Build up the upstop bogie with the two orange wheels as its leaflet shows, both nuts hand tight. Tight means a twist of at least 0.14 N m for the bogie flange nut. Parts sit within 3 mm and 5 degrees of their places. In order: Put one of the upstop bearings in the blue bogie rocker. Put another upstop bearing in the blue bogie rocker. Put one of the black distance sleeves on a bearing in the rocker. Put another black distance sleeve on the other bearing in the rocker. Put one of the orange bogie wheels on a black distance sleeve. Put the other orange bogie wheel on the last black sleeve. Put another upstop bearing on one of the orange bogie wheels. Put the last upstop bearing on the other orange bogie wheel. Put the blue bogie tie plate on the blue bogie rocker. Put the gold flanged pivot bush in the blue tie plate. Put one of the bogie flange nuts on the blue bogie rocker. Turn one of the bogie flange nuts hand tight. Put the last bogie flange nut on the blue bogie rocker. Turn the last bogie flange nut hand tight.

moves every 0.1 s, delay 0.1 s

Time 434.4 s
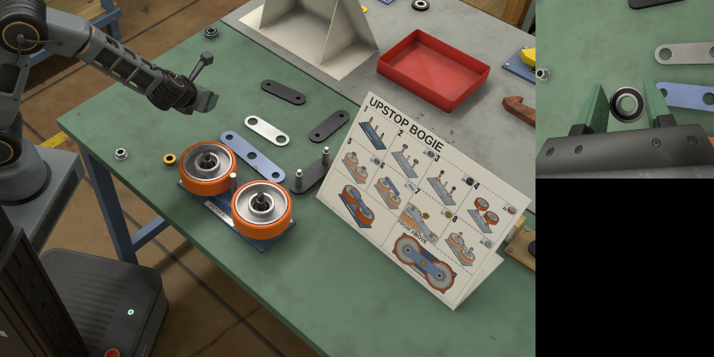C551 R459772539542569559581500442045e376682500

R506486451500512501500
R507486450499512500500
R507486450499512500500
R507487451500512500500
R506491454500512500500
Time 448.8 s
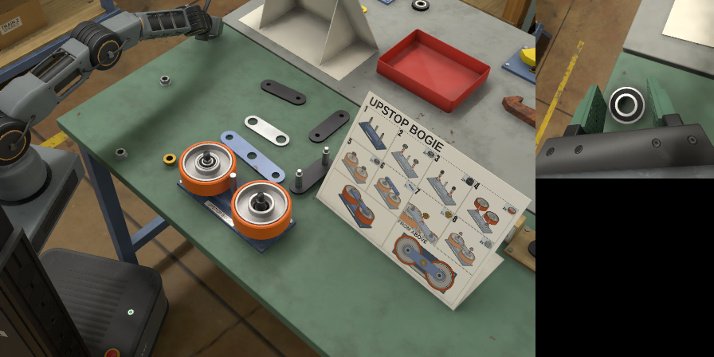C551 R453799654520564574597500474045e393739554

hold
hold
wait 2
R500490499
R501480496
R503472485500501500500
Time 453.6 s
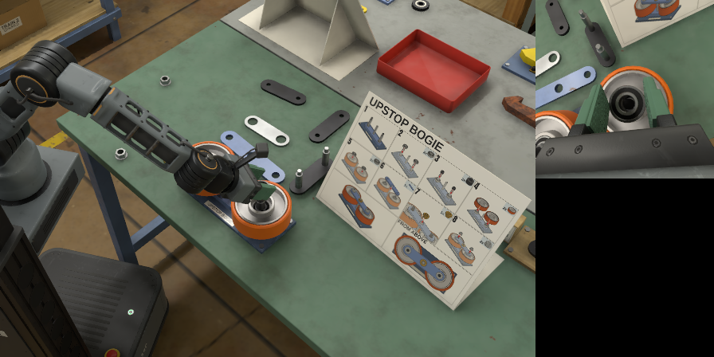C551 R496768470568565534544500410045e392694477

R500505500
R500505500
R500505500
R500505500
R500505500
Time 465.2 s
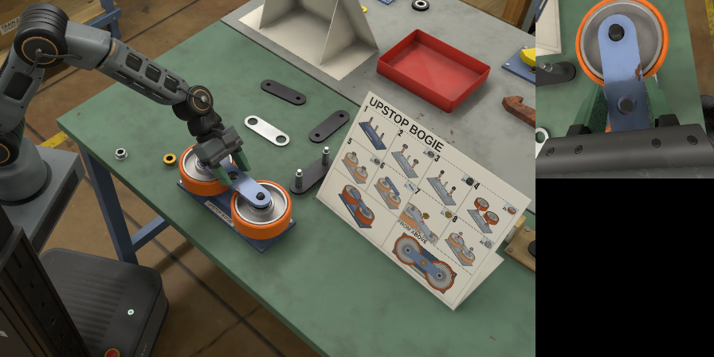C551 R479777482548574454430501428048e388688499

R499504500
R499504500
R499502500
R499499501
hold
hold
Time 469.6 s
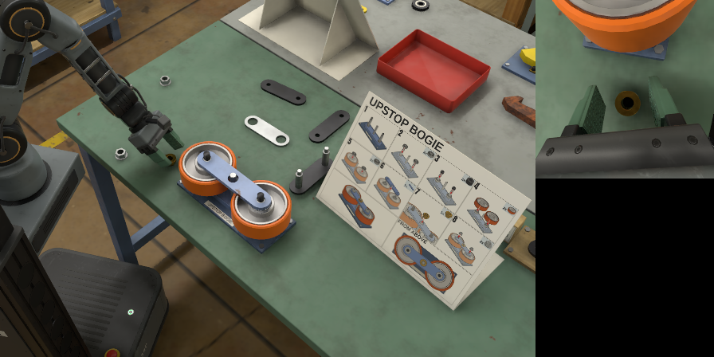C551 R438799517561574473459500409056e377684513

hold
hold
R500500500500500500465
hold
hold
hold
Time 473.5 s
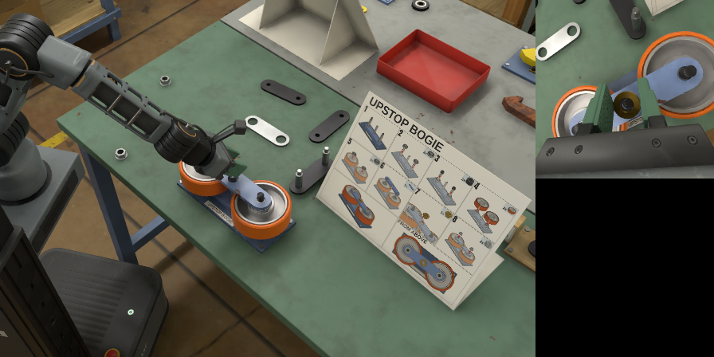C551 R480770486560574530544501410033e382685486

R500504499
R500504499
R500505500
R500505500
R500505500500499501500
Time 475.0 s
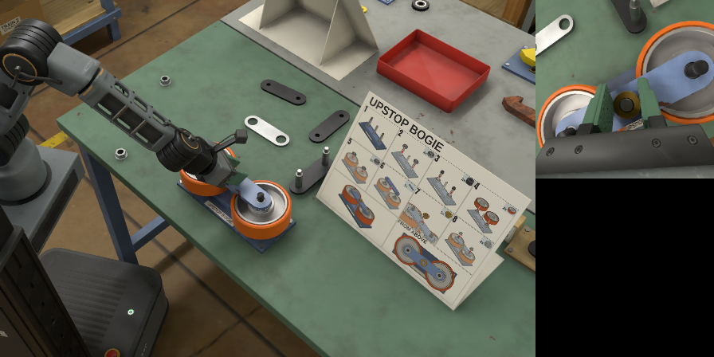C551 R481777486560574530544500410033e385687485

hold
R500500500500500500500
hold
hold
hold
R500500500500500500515
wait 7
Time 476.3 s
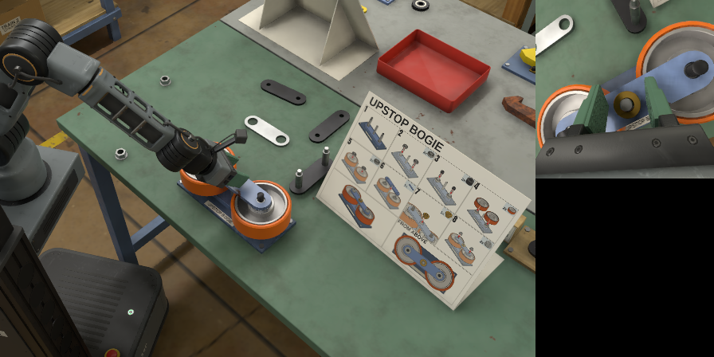C551 R481777486560574530544500410048e385687485

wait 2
R496494498
R492486497500501500500
R487478500500503498500
R484476507500506496500
R483484522501506497500
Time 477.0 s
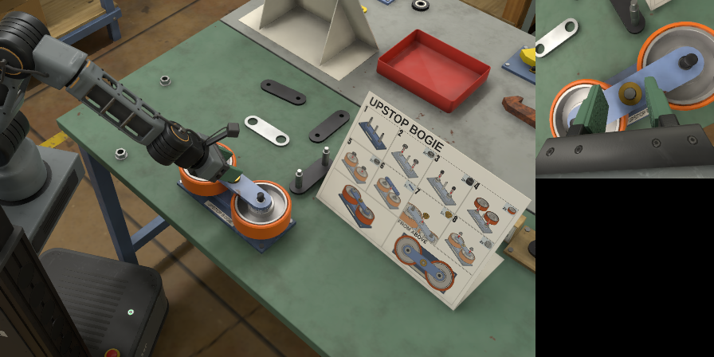C551 R475768486564572527539499408048e376682487

R482495537501504498503
R482503545501504500500
R481505547501505501500
R481506547500505501500
R482507546499505502500
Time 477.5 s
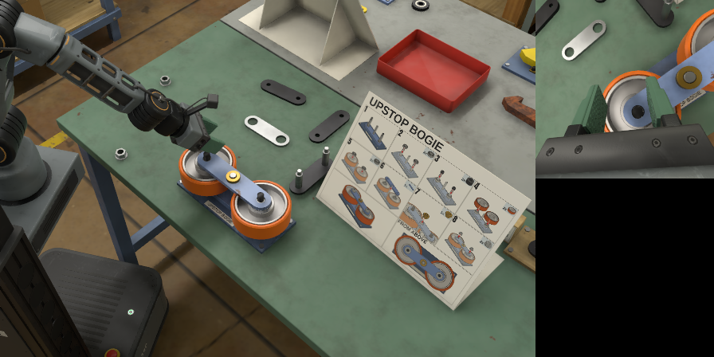C551 R465769510567571522531500405051e367678496

R482507545499506503500
R482506545499507504500
R481507545499507506500
R481508544499507507500
R481508544498508509500
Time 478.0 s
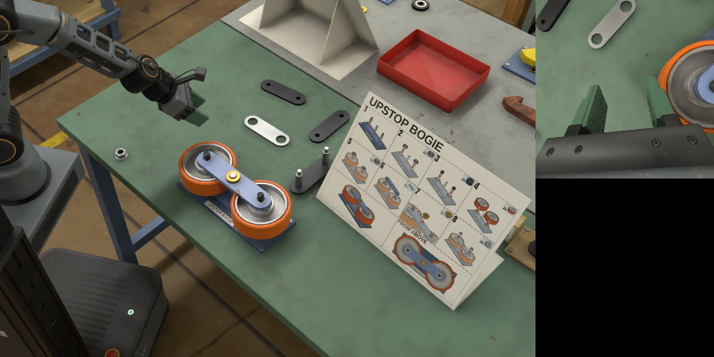C551 R453773538561579510516500401051e364678504

R480508545498508510500
R479508545499508512500
R479508545500508513500
R479508546501507514500
R478508546501506515500
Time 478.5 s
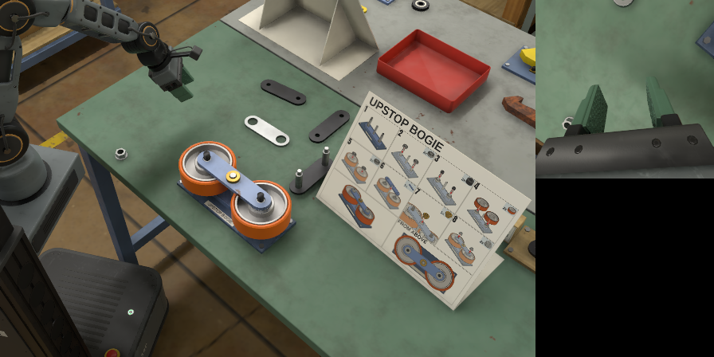C551 R442777561543590502502501400051e368681516

R478508546501505515500
R478507546502504515500
R478507546503502515500
R479508545503501514500
R482514539501501514500
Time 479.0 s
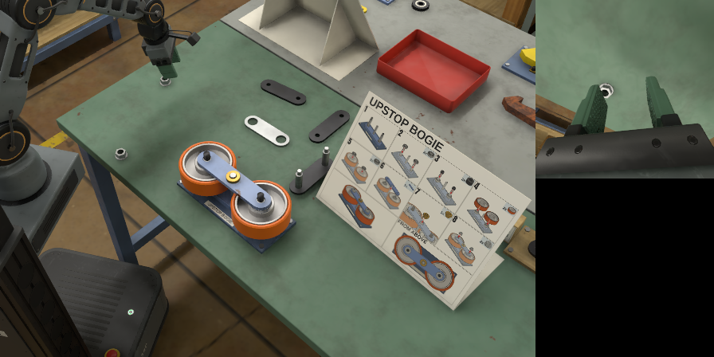C551 R428782589514599502495503400051e373689529

R486521530500501513500
R491522517500502510500
R496519505499502506500
R500511500
hold
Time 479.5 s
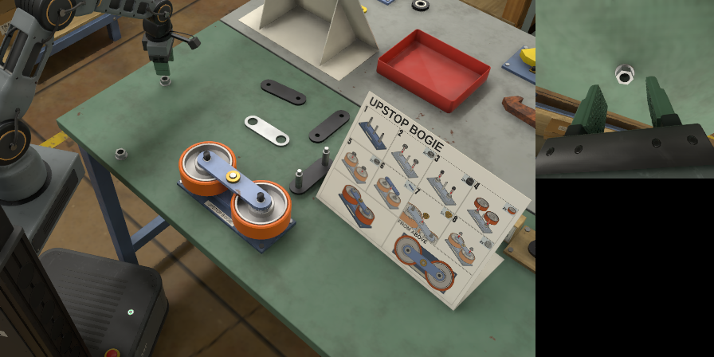C551 R424791595500600500493500400051e378697538

R501500499500500500500
hold
R500500500
R498505501500497500500
R497511501500494500500
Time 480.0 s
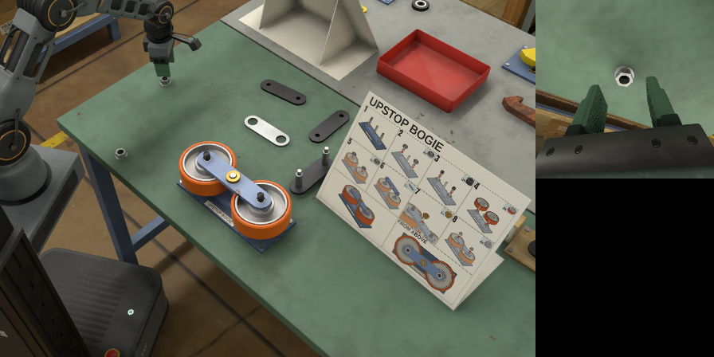C551 R423793595500600500496500400051e378697538

R496518501500491500500
R495522501500490500500
R496522501500493500500
R498518500500496500500
R500510500
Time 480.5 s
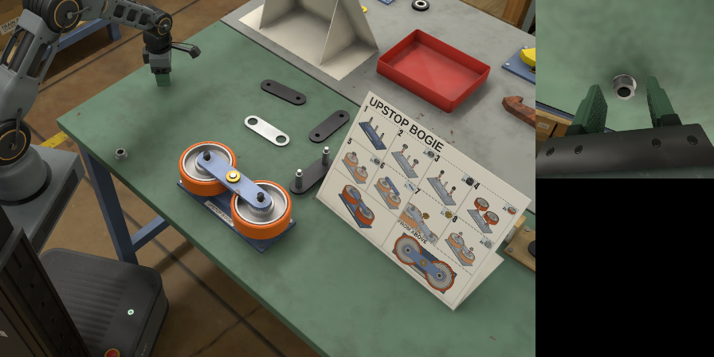C551 R422802596500600500508500400051e380701541

hold
R500500500
R500500500500500500461
hold
hold
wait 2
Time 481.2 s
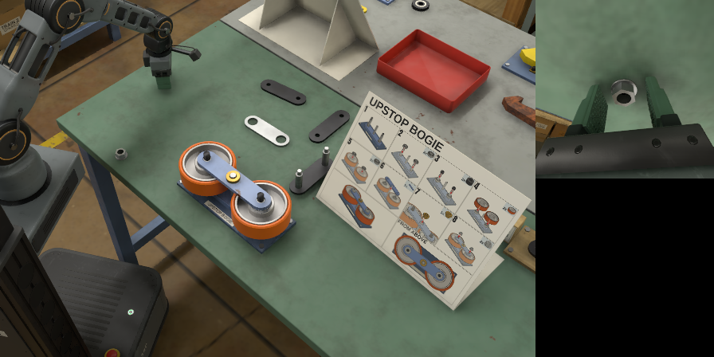C551 R422803596500600500509500400037e380702542

hold
hold
hold
hold
hold
R500490499
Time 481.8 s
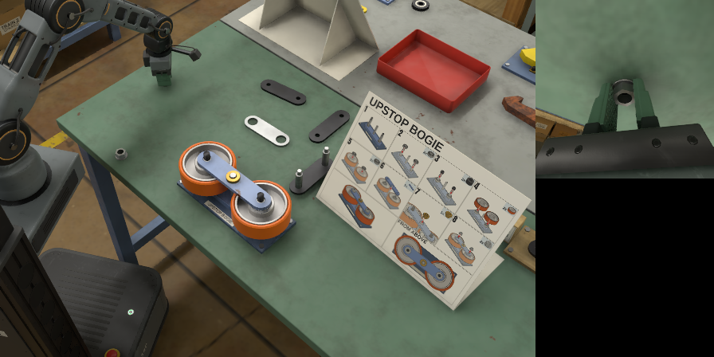C551 R422803596500600500509500400023e380702542

R502480497500501500500
R507474488500503500500
R513473478500504500500
R519479466500506500500
R523486458500509500500
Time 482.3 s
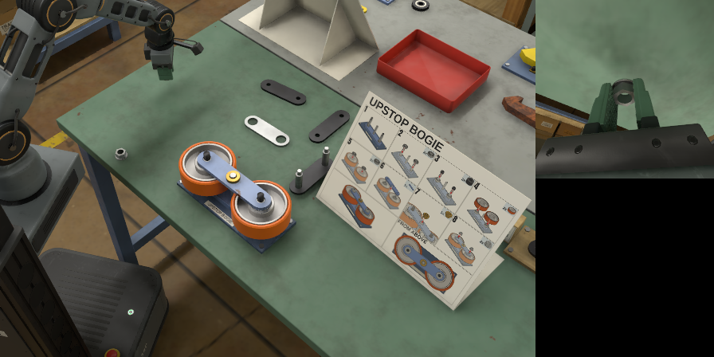C551 R427791586500600501502501400023e379694533

R525490455500510500500
R526490454500510500500
R526490454499510500500
R526490454499510500500
R526491454499510500500
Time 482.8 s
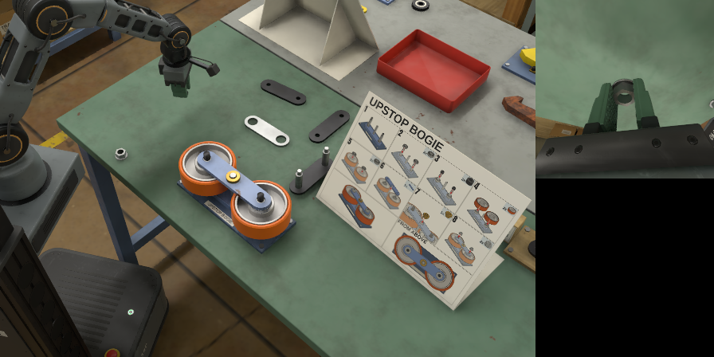C551 R441785561500600501483501401023e382690520

R526491454500510500500
R526490455500511500500
R526490455499511500500
R526490454499510499500
R526490455500509499500
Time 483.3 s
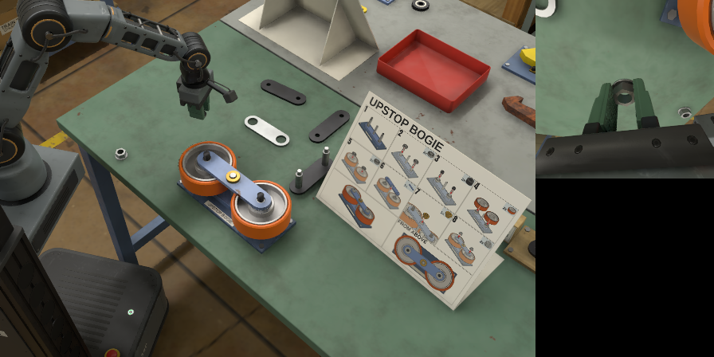C551 R456780535500600501464501407023e386689510

R525490455500510500500
R526491455499510500500
R526491455499509500500
R526490454500508500500
R527490454500508500500
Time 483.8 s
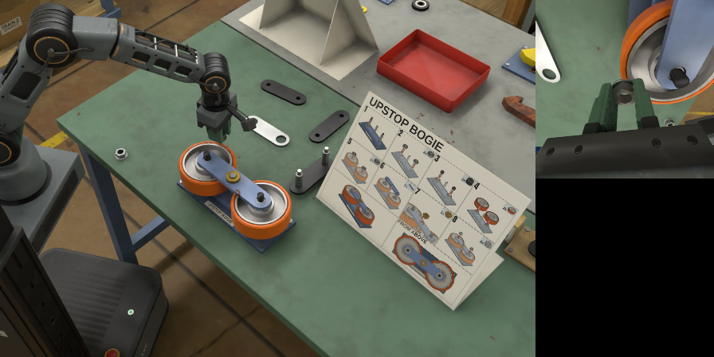C551 R470775510500600501448501415023e392692500

R526490455499508500500
R526491455499508500500
R526490454500508499500
R526491455500507499500
R526491456500506500500
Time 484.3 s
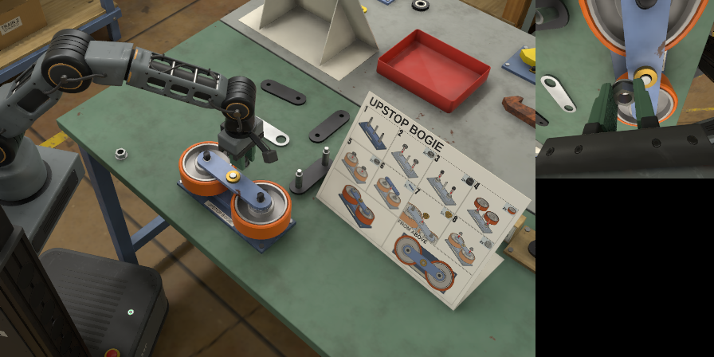C551 R486769482500600501435501424023e402701490

R525495458499505500500
R521501463499505500500
R513508476
R506514490500501499500
R502510498
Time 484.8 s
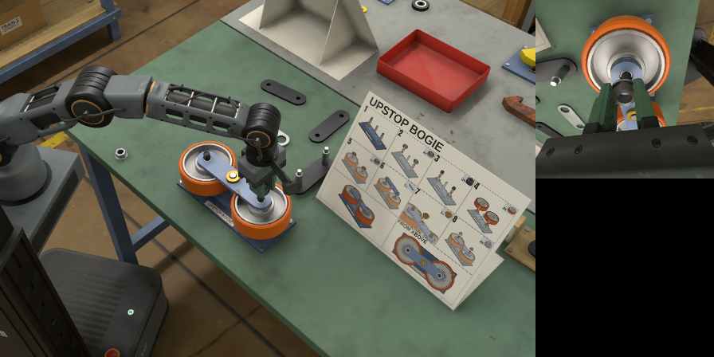C551 R494771468500600500430500428023e410714483

hold
hold
hold
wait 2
R498500501
R497501502
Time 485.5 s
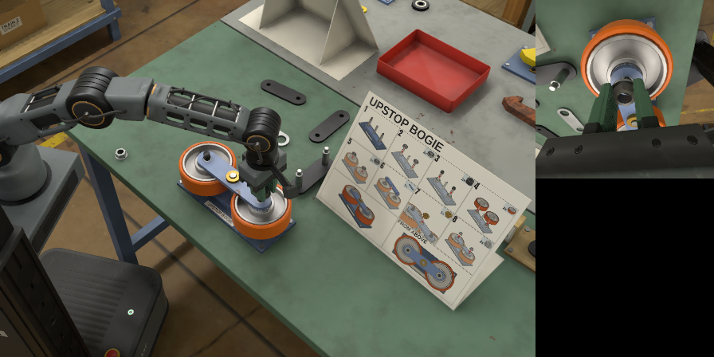C551 R494772468501600500430501428023e410713483

R496503503
R497503503
R498503502
R499504500
R499505500
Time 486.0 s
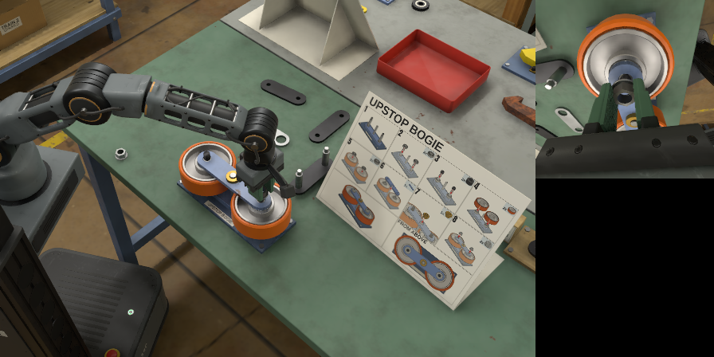C551 R493774470501600500430501428023e409712483

R500505500
R500505500
R500505500
R500505500
R500506500
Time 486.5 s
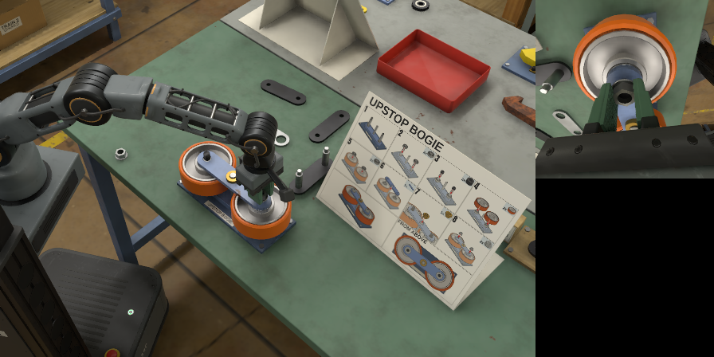C551 R492776469501600500430501428023e410712483

hold
R501500500
R500500500
hold
hold
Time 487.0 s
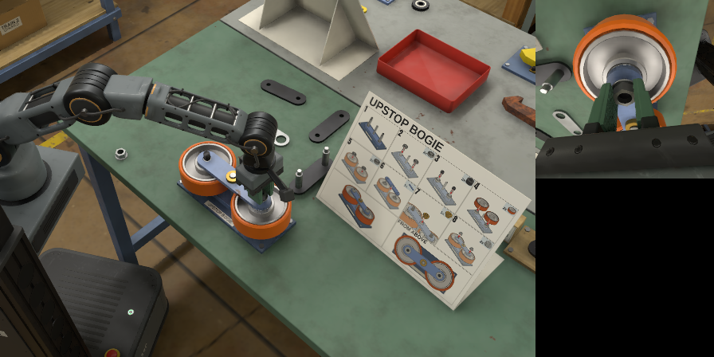C551 R492776469500600500430501428023e409712483

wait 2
R500500500500523500500
R500500500500546500500
R500500500501554500500
R500500500501554500500
R500500500501554500500
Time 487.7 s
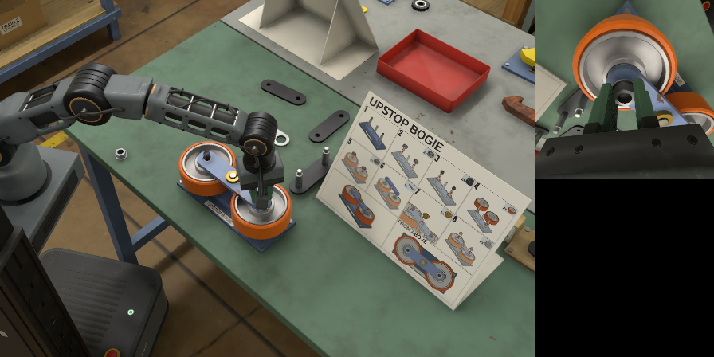C551 R492776469501600500400501506023e409712483

R500500500501554500500
R500500500501554500500
R500500500501554500500
R500500500501554500500
R500500500502555500500
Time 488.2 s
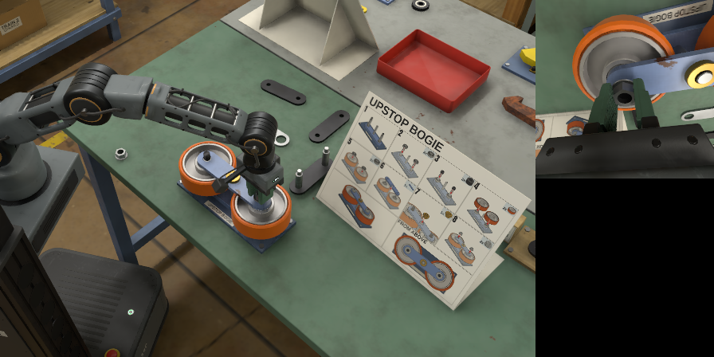C551 R493776469501600500455500589023e410712483

R500500500502555500500
R500500500501554500500
R500500500501554500500
R500500500501555501500
R500500500502554501500
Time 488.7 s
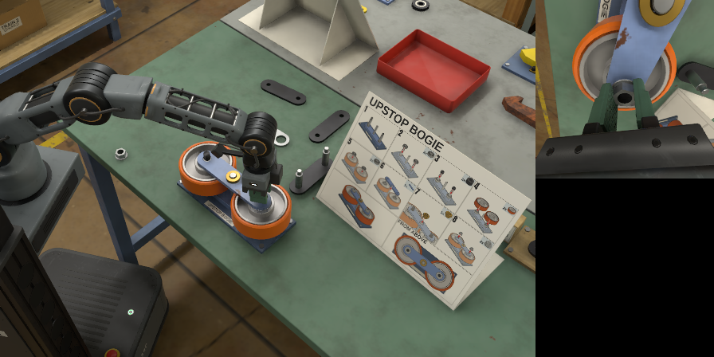C551 R493776469501600500546500589023e410712483

R500500500501554500500
R500500500501555500500
R500500500501554500500
R500500500501555500500
R500500501501554500500
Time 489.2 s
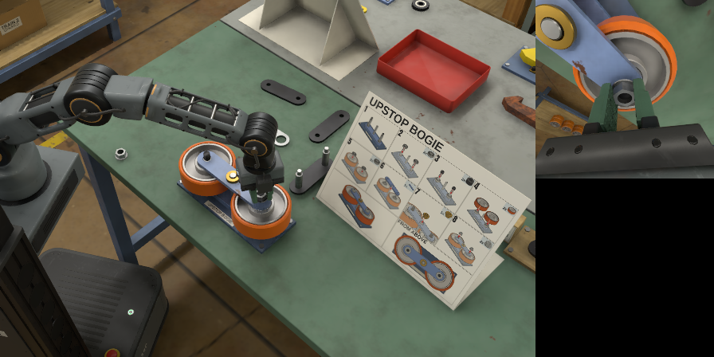C551 R492777469501600500600500495023e410712483

R500500501501554500500
R500500500501554500500
R500500500501554500500
R500500500501554500500
R500500500501555500500
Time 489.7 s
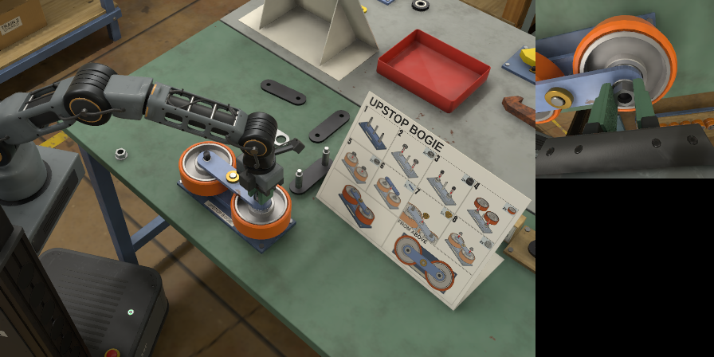C551 R492777469501600500546500411023e409712483

R500500500501551501500
R500500500501531501500
R500500500501510500500
hold
hold
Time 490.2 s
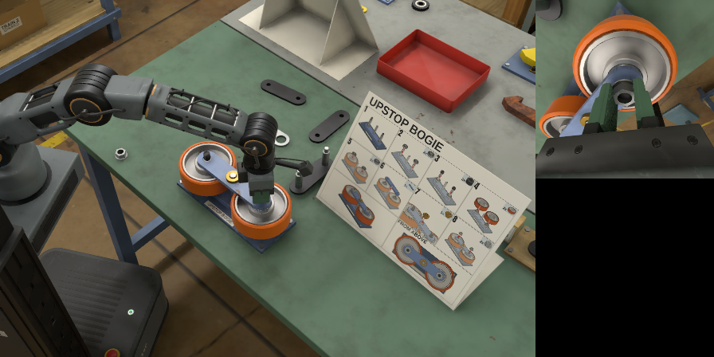C551 R492777469500600500509500400023e410712483

R500500500500500500512
hold
hold
hold
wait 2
R500500501500497500500
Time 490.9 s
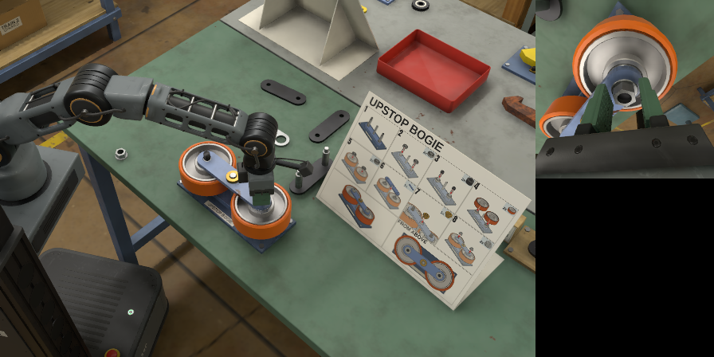C551 R492777469500600500510500401035e410713483

R500500501500478500500
R500500500499458500500
R500500500499449500500
R500500500500448500500
R500500500500448500500
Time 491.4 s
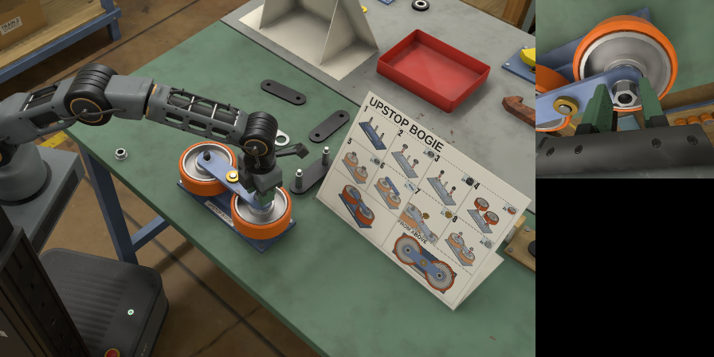C551 R492777469500600500580500440035e410713483

R500500500500447500500
R500500500500447500500
R500500500500448500500
R500500500500448500500
R500500500499447499500
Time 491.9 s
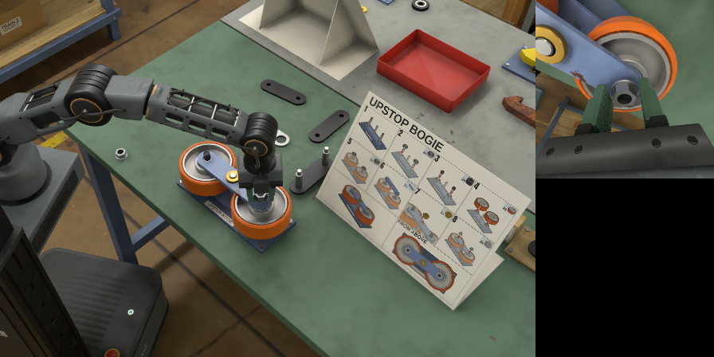C551 R493777469500600500594500535035e410713483

R500500500499448499500
R500499500500447500500
R500500500500448500500
R500500500499448500500
R499500500499448500500
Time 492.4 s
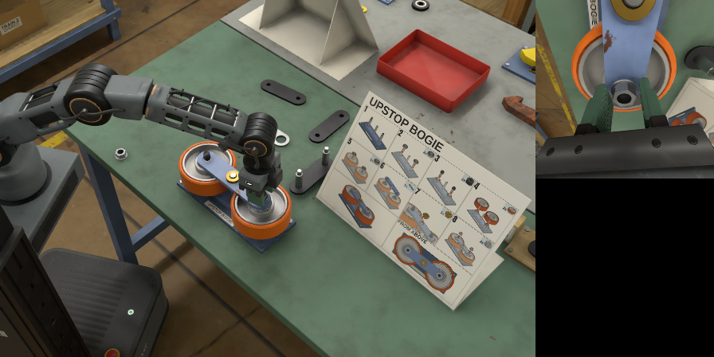C551 R493777469501600500530500595035e409712483

R500500500500447500500
R500500500500447500500
R500500500499447500500
R500500500499448500500
R500500500500448500500
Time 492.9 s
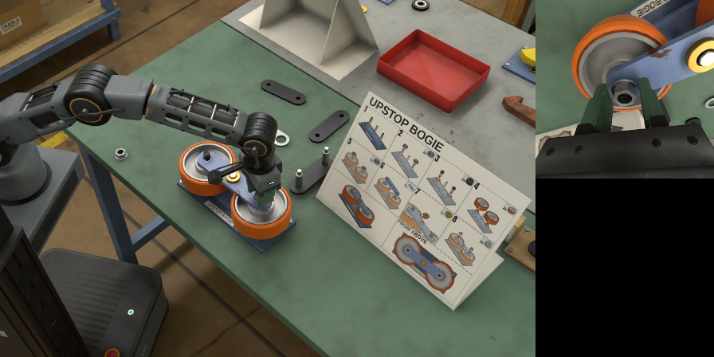C551 R493777469501600500435500576035e410712483

R500500500500448500500
R500499500499448500500
R500500500499447500500
R500500500500448500500
R500500500500447500500
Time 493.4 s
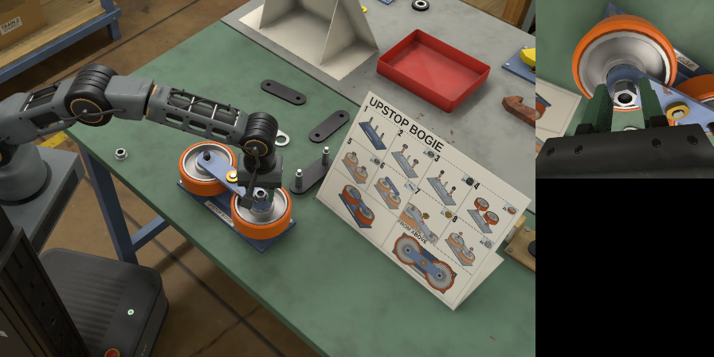C551 R493777469500600500401500486035e410713483

R500500500500451499500
R500500501500471499500
R499500500500490500500
hold
R500500500500500500485
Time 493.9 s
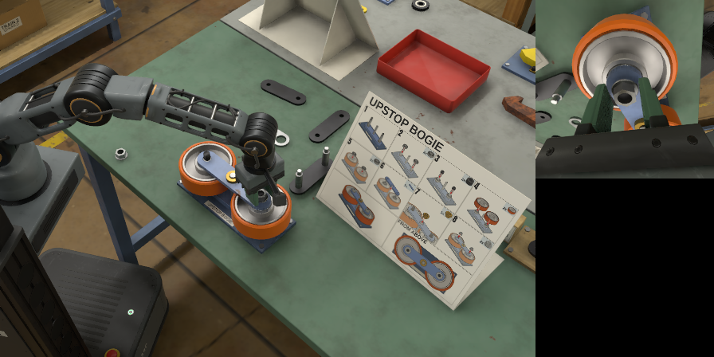C551 R492777469500600501418501442035e410713483

hold
hold
hold
hold
hold
R500499500500504500500
